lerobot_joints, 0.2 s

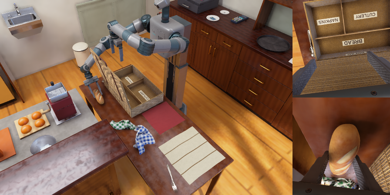R joints 67 23 -80 55 113 -61 -65, 744 -66 41, -1 66 -75, -99 10 11, 59. L joints 113 14 -89 99 -68 92 -94, 522 -25 398, 0 0 -100, 0 100 0, 128. Torso joints 794. Base. Camera 1159 1315 1403, -39 -58 -71, -82 57 -1
{"right_j1.pos": 67.2, "right_j2.pos": 23.5, "right_j3.pos": -80.4, "right_j4.pos": 54.9, "right_j5.pos": 113.2, "right_j6.pos": -61.1, "right_j7.pos": -65.3, "right_grip.pos": 46, "left_j1.pos": 112.6, "left_j2.pos": 13.6, "left_j3.pos": -89.4, "left_j4.pos": 99.0, "left_j5.pos": -67.6, "left_j6.pos": 92.3, "left_j7.pos": -94.0, "left_grip.pos": 100, "t1.pos": 794.5, "forward.pos": 0.0, "left.pos": 0.0, "turn_left.pos": 0.0}

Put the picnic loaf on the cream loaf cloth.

{"right_j1.pos": 68.2, "right_j2.pos": 25.2, "right_j3.pos": -79.6, "right_j4.pos": 56.6, "right_j5.pos": 113.5, "right_j6.pos": -62.6, "right_j7.pos": -64.5, "right_grip.pos": 44, "left_j1.pos": 112.6, "left_j2.pos": 13.6, "left_j3.pos": -89.4, "left_j4.pos": 99.0, "left_j5.pos": -67.6, "left_j6.pos": 92.3, "left_j7.pos": -94.0, "left_grip.pos": 100, "t1.pos": 794.5, "forward.pos": 0.0, "left.pos": 0.0, "turn_left.pos": 0.0}
